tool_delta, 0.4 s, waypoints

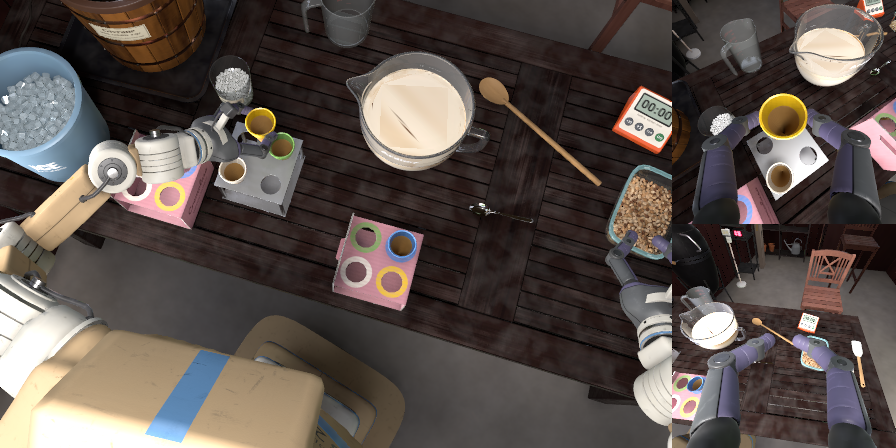R 426 918 200, 17 50 85, 98 0 -20, 20, tips 0 -19 146, 0 18 147. L -147 1129 465, 56 66 51, 67 0 -74, 46, tips 0 31 146, 0 -32 147. Base. Camera 1389, -1 97 24, 100 1 0

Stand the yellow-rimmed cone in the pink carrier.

R500501500500500500499t500500500i500500500 L524660517474500523485t500494499i500509498 B500500500
